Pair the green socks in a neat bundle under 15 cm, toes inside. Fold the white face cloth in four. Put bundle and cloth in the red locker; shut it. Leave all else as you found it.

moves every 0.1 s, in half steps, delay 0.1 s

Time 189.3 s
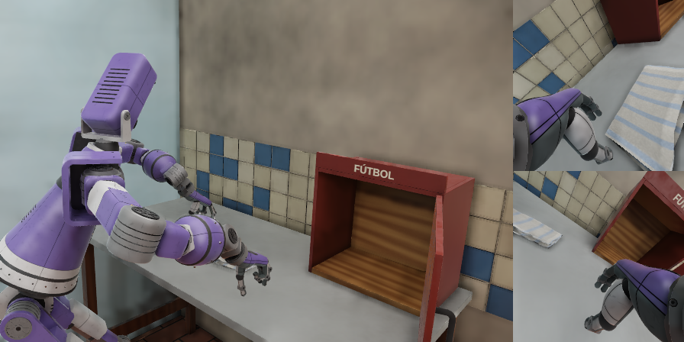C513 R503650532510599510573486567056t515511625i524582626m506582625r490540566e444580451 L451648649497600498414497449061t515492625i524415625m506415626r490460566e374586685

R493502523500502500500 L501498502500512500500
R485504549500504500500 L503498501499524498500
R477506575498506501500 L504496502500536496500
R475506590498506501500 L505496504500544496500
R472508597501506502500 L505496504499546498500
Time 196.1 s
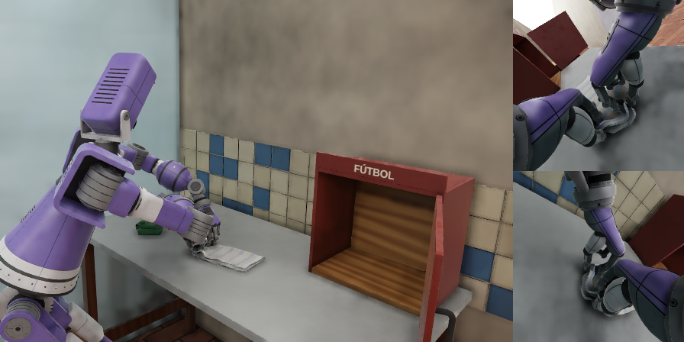C513 R446667633506600502595494532004t514544624i523563624m506563624r490540564e458615559 L458667648504600496437505578006t516462624i524441624m506441624r490460559e378591684

R518466491498500504500r500500497 L514466492502502503500r500499498
R528444485500500507500 L530442484503502505500
R540430478502500508500r500500497e544458469 L542430477504500507500i498508497m499509497r500499499e543470497
R553436468505500509500r500501497e558434458 L554434470505500509500r500499499
R562448463506500510500e564414447 L563448464506500510500t502478491r499499499
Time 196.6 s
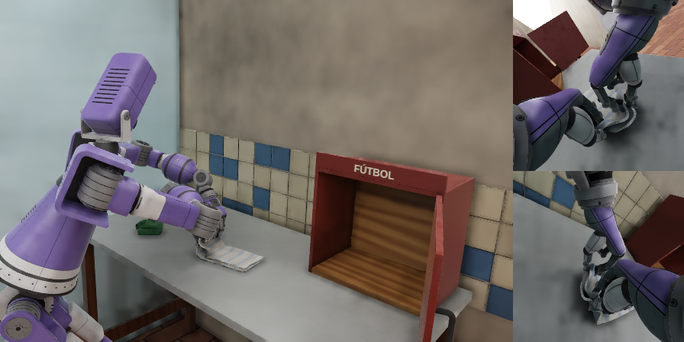C513 R454654628501600504595498532003t514544624i524562624m507562624r490540559e468606552 L466654643499600498438500578006t516462624i523441624m506441624r490458556e386586683

R570462457505500511500r500501498e557424433 L574462460507500512500
R574474453506500513500r500501498e543456420 L577476458507500512500
R576492452506500513500 L579494457507500512500
R574510453507500512500r500501499 L577510458507500512500
R572528456507500512500r500501499 L574526460506500510500
